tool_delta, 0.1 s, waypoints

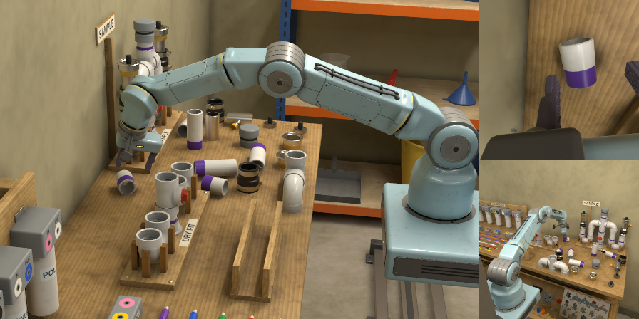R -260 823 1738, -31 93 18, 93 26 27, 63. Base. Camera 903, 1 42 91, 100 -3 0

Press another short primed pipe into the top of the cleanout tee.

R500500500500500500500 B500500500
